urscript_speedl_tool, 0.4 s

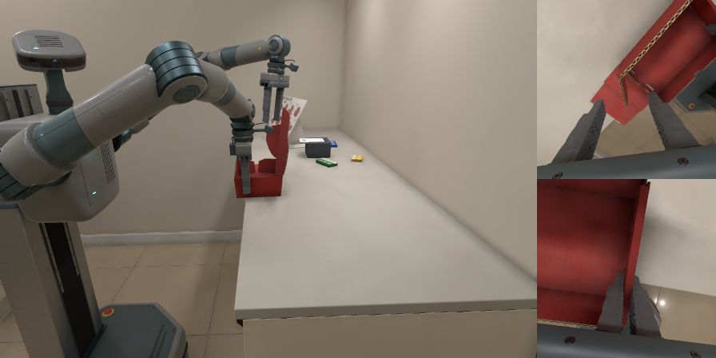R -80 384 969, 2 100 0, 7 -1 -100, 9. L 8 188 1216, -12 99 -1, -59 -8 -81, 62. Base. Camera 1274, -1 34 94, 100 2 0

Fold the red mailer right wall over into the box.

speedl(in_tool([0.000, 0.000, 0.000, 0.00, 0.00, 0.00]), a=5) # right
rq_move(247) # right
speedl(in_tool([0.000, 0.000, 0.056, 0.00, 0.00, 0.00]), a=5) # left
rq_move(132) # left
set_base([0.000, 0.000, 0.000])
